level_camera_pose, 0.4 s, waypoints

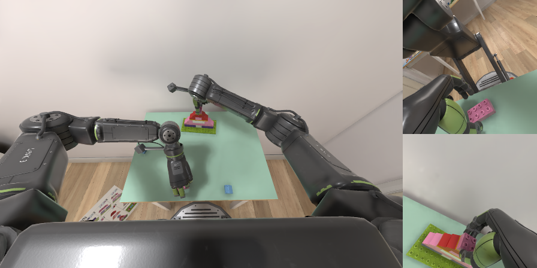R -14 464 476, -4 100 0, 13 0 99, 26, tips 15 23 124, 23 64 126, 6 64 124, -10 43 56, -22 42 51. L -87 541 143, 0 100 0, -25 1 97, 54, tips 15 -12 124, 24 -81 125, 6 -81 125, -10 -40 66, -22 -39 59. Base. Head -1 55. Camera 1347, 0 82 57, 100 0 0
R497616369496600500513500599026t500500500i500500500m500500500r500500500l500500500 L478635286500600500475501597054t500500500i500500500m500500500r500500500l500500500 B500500500 E500500

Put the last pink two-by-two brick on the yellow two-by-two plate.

R497616369497600499513501599011t502526492i498486496m500489497l501499501 L478635286500600499475501597054i500499500l501500499 E499499
